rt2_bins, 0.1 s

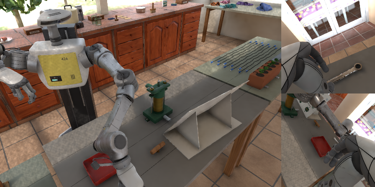R 519 -64 303, 1 0 -100, 49 87 0, 41, tips 14 22 135, 26 80 135, 7 80 135, -11 43 71. L 905 317 48, 12 -13 -98, -80 -60 -2, 14, tips 16 -29 122, 18 -72 124, 7 -47 80, -11 -43 71. Base. Camera 1246 322 765, -81 12 -57, 17 98 -3

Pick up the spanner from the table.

0 128 128 128 128 128 128 153 128 128 128 128 128 128 128 128 128 128 128 128 129 128 127 128 127 129 221 128 128 128 128 128 128 128 128 128 128 128 128 128 128 128
